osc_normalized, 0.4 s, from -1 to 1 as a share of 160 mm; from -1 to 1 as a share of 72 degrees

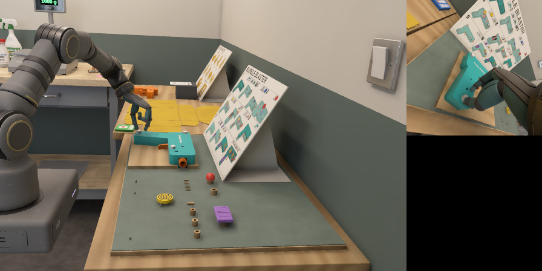R 334 406 74, -1 -18 -98, 95 -31 5, 9, tips 13 24 104, 13 55 106, 6 37 55. Base. Camera 402 -820 442, 11 95 -30, 99 -10 5

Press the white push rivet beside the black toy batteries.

[0.024, -0.011, -0.105, 0.003, 0.007, 0.000, 0.76, -0.001, -0.007, 0.000, 0.000, 0.000, 0.000, 0.000, 0.005, 0.019, 0.000, 0.000, 0.000]
